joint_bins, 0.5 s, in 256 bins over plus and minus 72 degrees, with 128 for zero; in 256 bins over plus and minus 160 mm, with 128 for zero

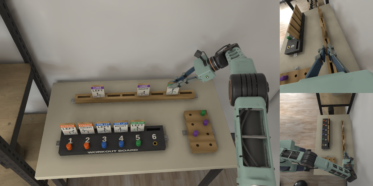R joints 9 71 -16 52 -117 -85 -127, 675 37 923, 1 76 -65, 100 -1 0, 9. Torso joints 396. Base. Camera 8 281 1757, 60 -8 -80, -8 -100 3

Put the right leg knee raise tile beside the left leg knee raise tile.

127 118 127 134 127 125 130 0 128 128 128 128
